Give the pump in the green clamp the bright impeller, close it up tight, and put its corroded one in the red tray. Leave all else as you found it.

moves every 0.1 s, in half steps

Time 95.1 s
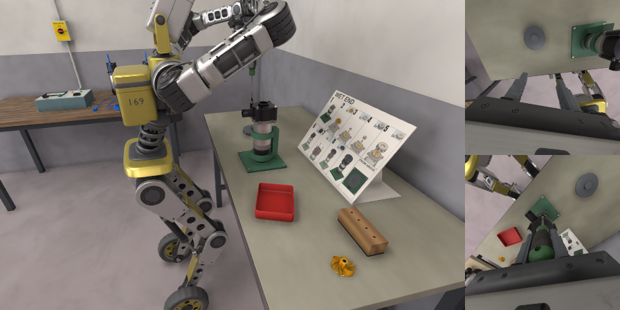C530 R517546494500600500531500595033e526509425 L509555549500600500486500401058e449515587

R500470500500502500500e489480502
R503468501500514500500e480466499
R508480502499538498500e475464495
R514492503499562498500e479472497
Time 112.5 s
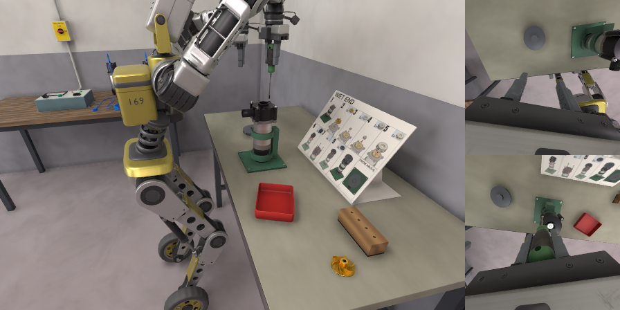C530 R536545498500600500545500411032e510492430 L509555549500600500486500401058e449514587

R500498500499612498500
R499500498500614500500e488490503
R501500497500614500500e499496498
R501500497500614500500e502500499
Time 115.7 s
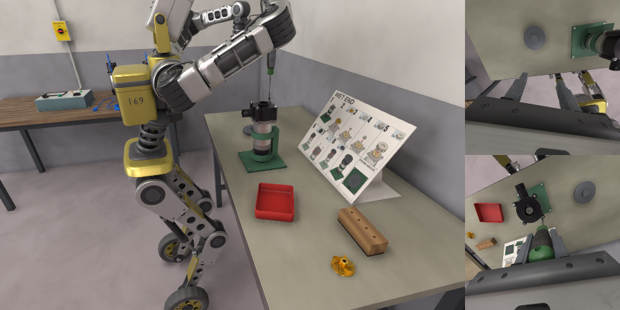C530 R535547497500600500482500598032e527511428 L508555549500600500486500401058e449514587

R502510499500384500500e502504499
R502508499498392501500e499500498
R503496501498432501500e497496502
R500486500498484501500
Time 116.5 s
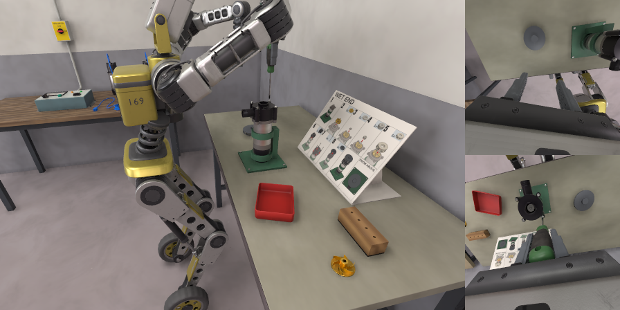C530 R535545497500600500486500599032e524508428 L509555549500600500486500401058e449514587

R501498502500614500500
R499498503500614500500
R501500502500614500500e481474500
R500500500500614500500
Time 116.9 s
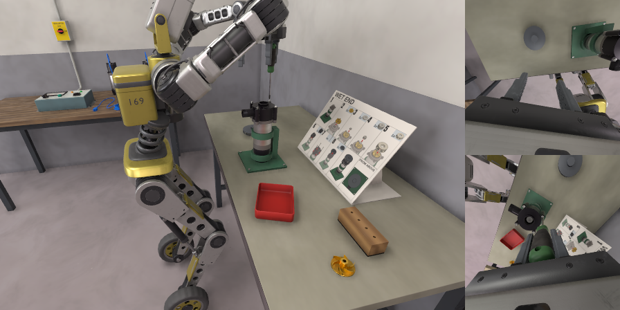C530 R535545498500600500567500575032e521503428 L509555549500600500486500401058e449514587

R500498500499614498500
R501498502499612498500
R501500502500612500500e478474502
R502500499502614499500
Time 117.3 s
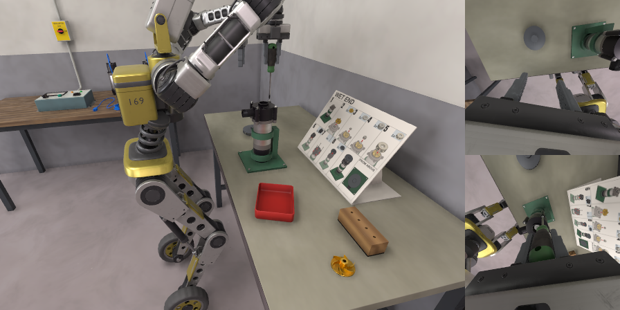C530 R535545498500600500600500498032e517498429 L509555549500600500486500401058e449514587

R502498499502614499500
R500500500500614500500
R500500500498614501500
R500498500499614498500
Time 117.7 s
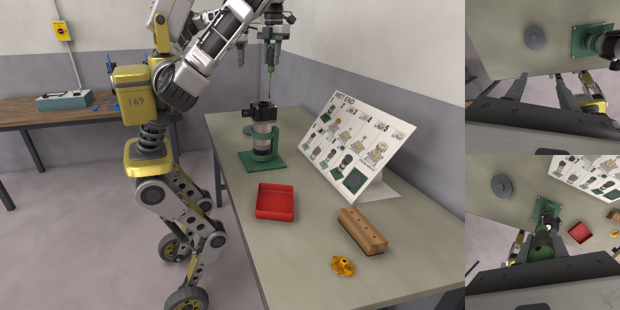C530 R535545498500600500563500423032e512493430 L509555549500600500486500401058e449514587

R502498499499614498500
R502500499500612500500
R502500499500612500500
R499498498500614500500e486490504
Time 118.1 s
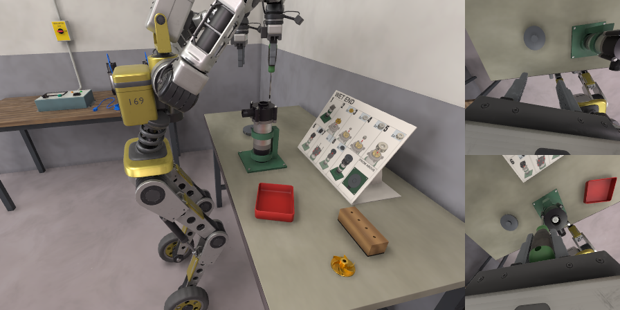C530 R536545498500600500483500401032e507489432 L509555549500600500486500401058e449514587

R499498498500614500500e501500497
R501500497500606500500e505504497
R499502498500566500500
R498500501
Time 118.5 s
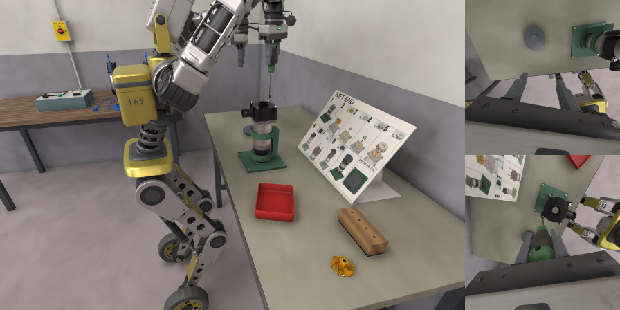C530 R536545497500600500429500430032e507489431 L509555549500600500486500401058e449514587

R500498500500504500500
hold
hold
R500514500
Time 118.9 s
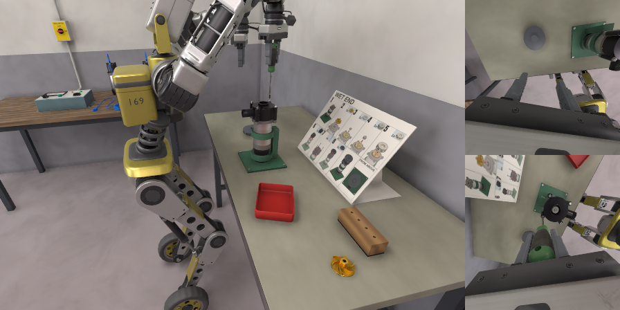C530 R536545497500600500428500430032e507489431 L509555549500600500486500401058e449514587

R500524500500492500500
R500518500500452500500
R501510502500408500500
R501510502498390501500
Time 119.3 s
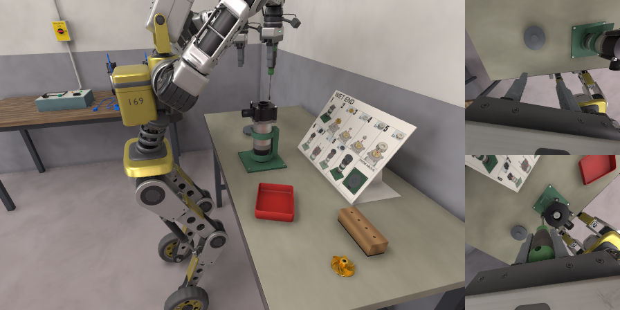C530 R535547497500600500457501410032e510492430 L508555549500600500486500401058e449514587

R501510502498386501500
R500510500500384500500
R500510500501384502500
R501510502499386503500e524524496
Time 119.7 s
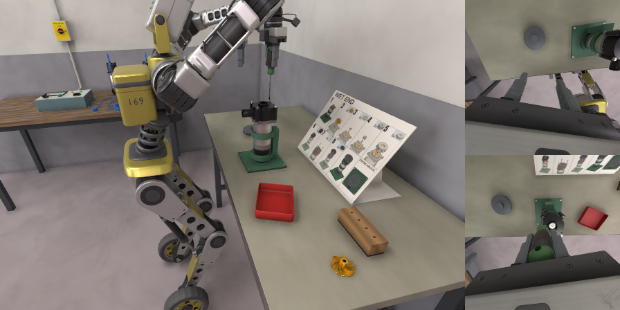C530 R535547498501600500540500409032e516497428 L508555549500600500486500401058e449514587

R501510502498386501500
R500510500500384500500
R500510500501384502500
R500510500499384503500
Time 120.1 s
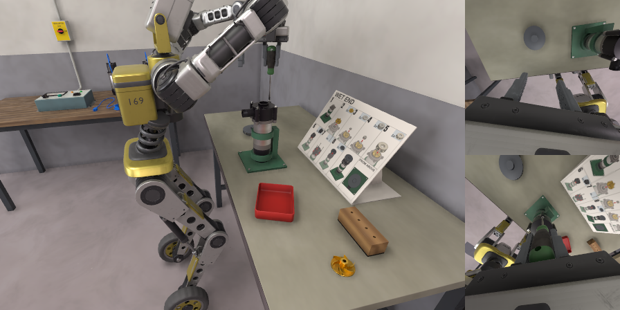C530 R535547498500600500598500482032e521502428 L508555548500600500486500401058e449514587

R500510500498384501500e517524501
R500510500498386501500e514522500
R502510499499386503500e516524499
R502510499499384503500
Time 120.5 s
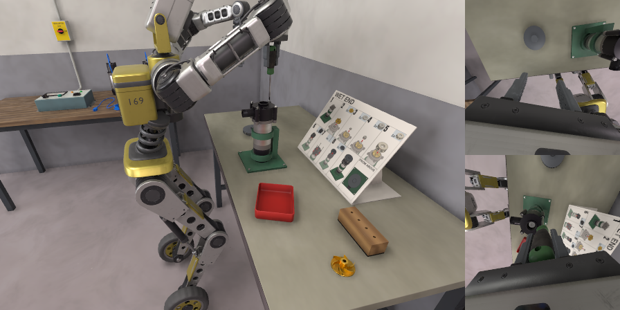C530 R535547498500600500578500563032e524507428 L508555549500600500486500401058e449514587

R501510497501384502500
R501510497500386500500
R502510499498386501500
R502510499498384501500e503508501
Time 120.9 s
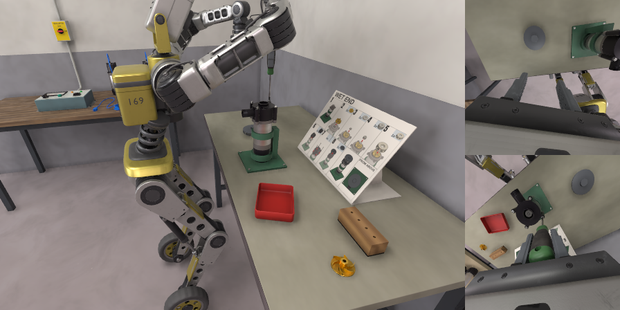C530 R535547497500600500503500600032e527512428 L508555549500600500486500401058e449514587

R502510499498384501500e499500498
R502510499500384500500e502502499
R502508499498392501500e502500499
R502496499498434501500e498496501
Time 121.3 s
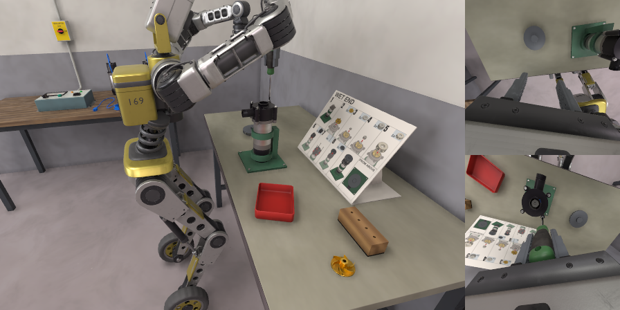C530 R535547497500600500431500572032e527511428 L508555549500600500486500401058e449514587

R500486500500484500500
R500484500500542500500
R498492501499590498500
R499498503499610498500e484476498
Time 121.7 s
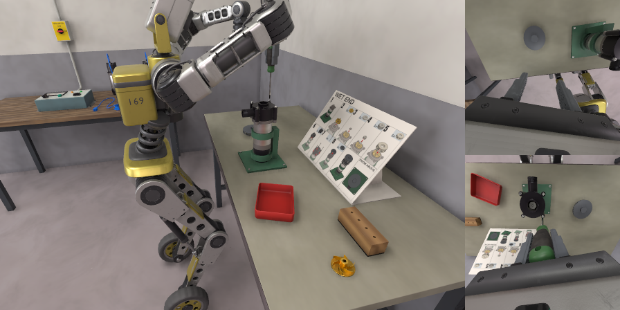C530 R535545497500600500466500594032e525509429 L509555549500600500486500401058e449514587

R499500503500612500500
R500500500500614500500
R500500500500614500500e483478496
R501498502502614499500
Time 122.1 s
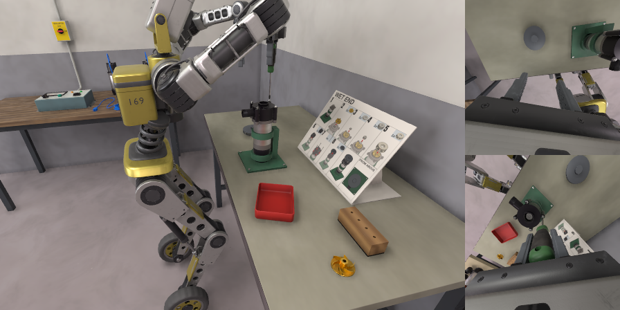C530 R535545498500600500549500587032e522504428 L509555549500600500486500401058e449514587

R501498502502612499500
R500500500500612500500e481476500
R500500500500614500500
R501498502500614500500
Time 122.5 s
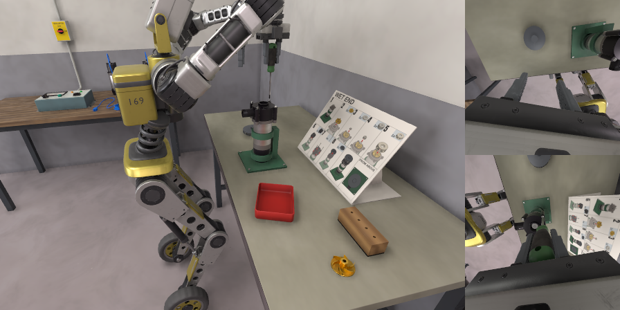C530 R535545498500600500598500519032e518499428 L508555549500600500486500401058e449514587

R501498502500614500500
R503500501499614498500
R502500499499614498500
R500500500500614500500
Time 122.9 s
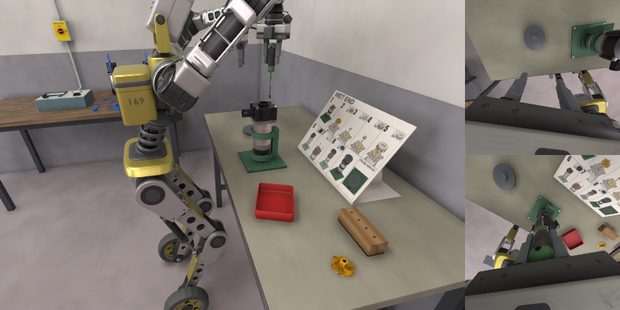C530 R536545498500600500578500438032e514495429 L509555549500600500486500401058e449514587

R499498498500612500500
R502498499499612498500e469476508
R501500497499614498500
R500498500500614500500e478484507
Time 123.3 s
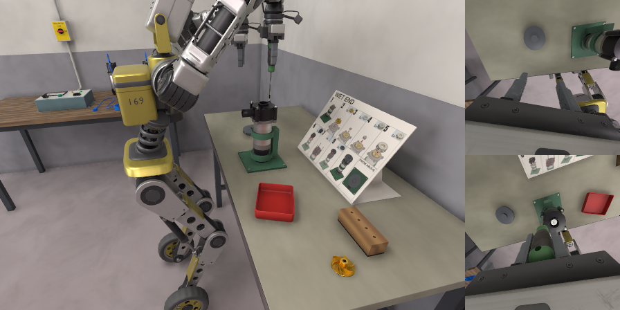C530 R536545498500600500504500400032e508490431 L508555549500600500486500401058e449514587

R501500497500614500500e488492503
R502500499500614500500e497498499
R499500498500606500500e503502498
R499500498500566500500
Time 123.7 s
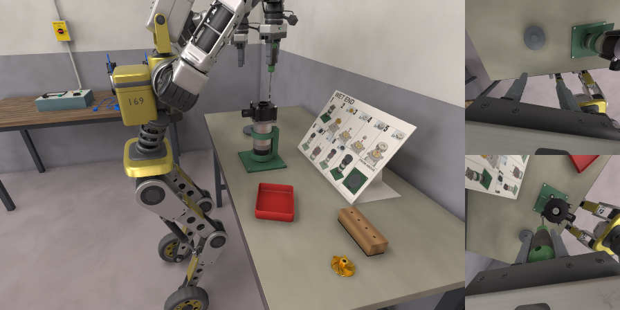C530 R536545497500600500431500427032e507489431 L509555549500600500486500401058e449514587

hold
hold
hold
R500512500500500500500
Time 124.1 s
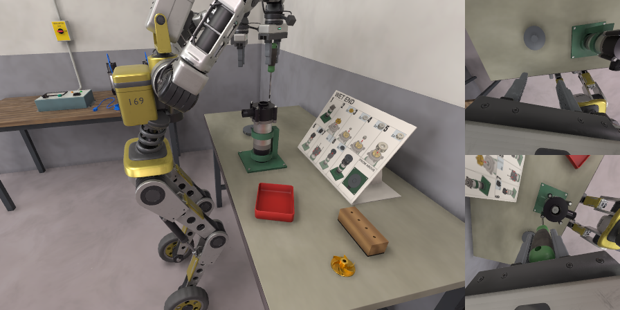C530 R536545497500600500429500430032e507489431 L509555549500600500486500401058e449514587

R500524500500494500500
R501518502500456500500
R501510502500414500500
R501510502498396501500
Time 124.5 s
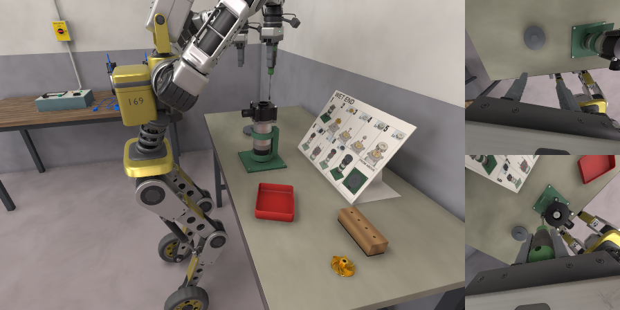C530 R535547498501600500464500407032e510491430 L508555549500600500486500401058e449514587

R501510502499392503500
R501510502501392502500
R500510500501392502500
R500510500501390502500
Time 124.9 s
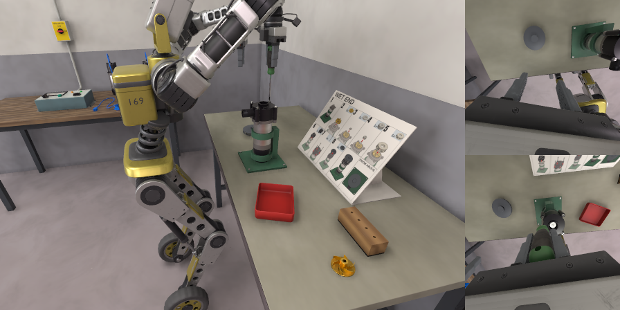C530 R535547498501600500543500410032e516497429 L508555549500600500486500401058e449514587

R501510502499390503500e521522496
R501510502498392501500
R498510501500392500500
R500510500501392502500
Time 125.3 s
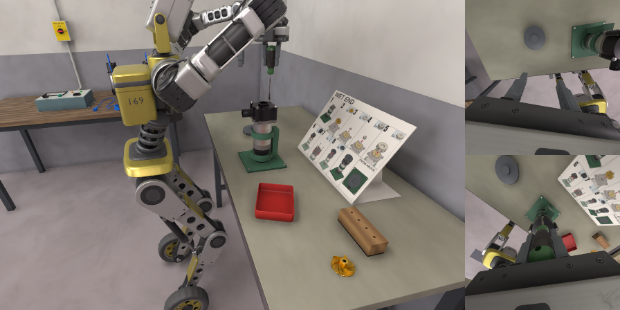C530 R535547498501600500595499469032e520501428 L508555549500600500486500401058e449514587

R500510500499392503500
R500510500499392503500e516524499
R500510500501390502500e515522497
R502510499501390502500e516524499
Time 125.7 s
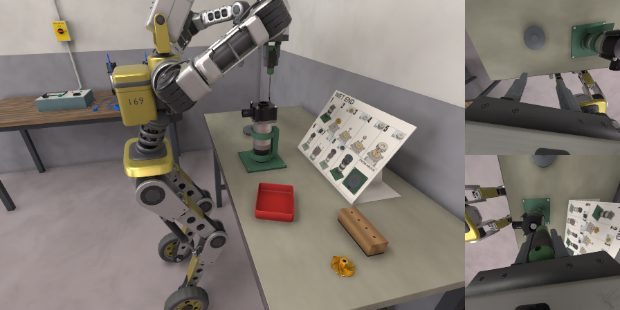C530 R535547498500600500588499548032e523506428 L508555549500600500486500401058e449514587

R502510499498392501500e514524500
R500510500498392501500e516524502
R500508500498398501500e513522501
R502496499500436500500
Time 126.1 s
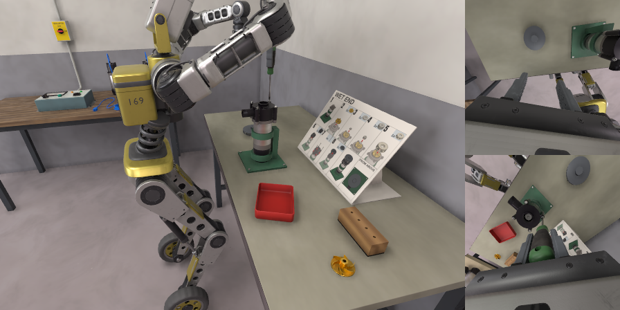C530 R535547498500600500532500595032e526510429 L508555549500600500486500401058e449514587

R502484499
R501470497500502500500
R500468496500514500500e484474501
R502480492500538500500e480466494
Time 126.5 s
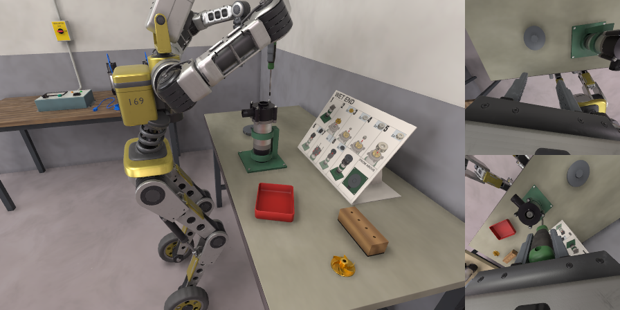C530 R535541497500600500536500593032e524507429 L508555549500600500486500401058e449514587

R504492488500562500500e484474486
R505498482500582500500e490482480
R506498480500596500500e490482478
R505498478500602500500e488482477
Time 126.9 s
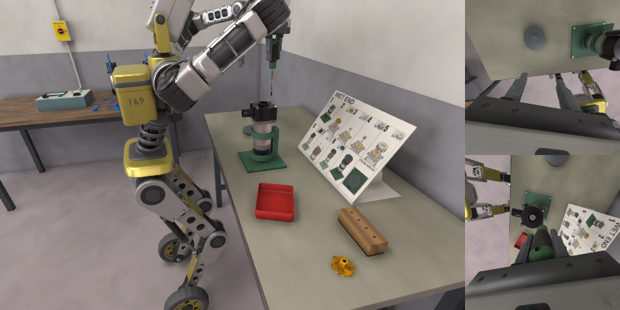C530 R536541493500600500585500552032e521502425 L509555549500600500486500401058e449514587

R505498478500602500500e486482478
R505500478500602500500e484480479
R506498477499604498500
R506498477499604498500
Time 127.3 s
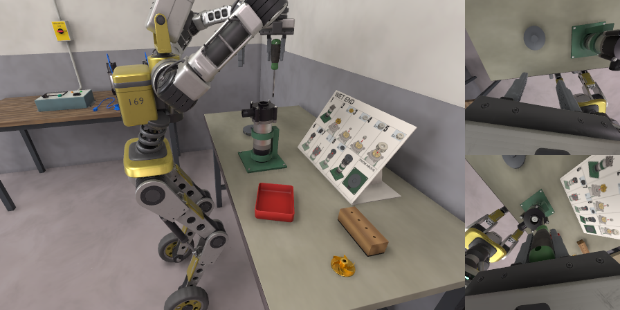C530 R537541488500600500597500477032e518498420 L509555549500600500486500401058e449514587

R506498480500602500500
R505498478500602500500e477478484
R505498478500604500500e480480484
R505498478500602500500
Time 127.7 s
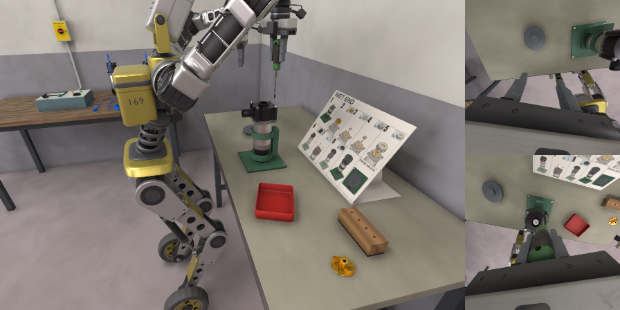C530 R539540483500600500552500415032e514494417 L508555549500600500486500401058e449514587

R506500480500596500500
R504500483499578498500
R502498489499558498500
R503498493500532500500
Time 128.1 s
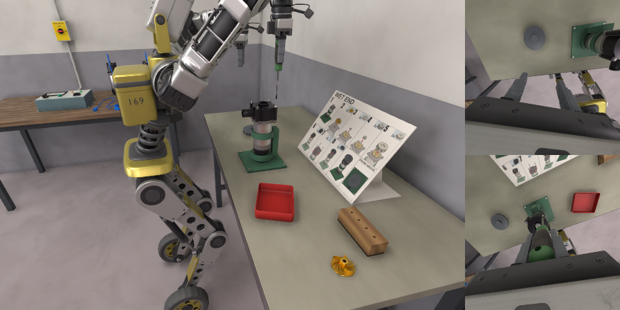C530 R539540480500600500502500400032e511491414 L508555549500600500486500401058e449514587

hold
hold
hold
R497524499
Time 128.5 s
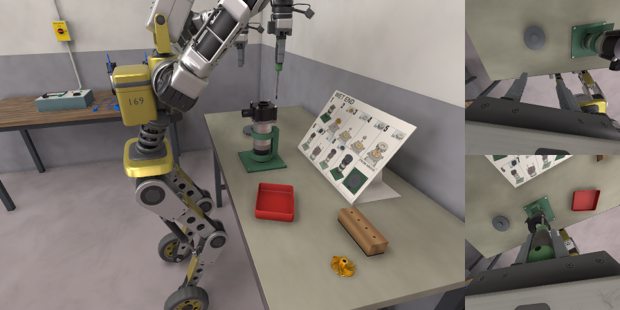C530 R539541480500600500501500400032e510491414 L508555549500600500486500401058e449514587

R497544499
R500542500
R500526500500494500500
R498512501500456500500
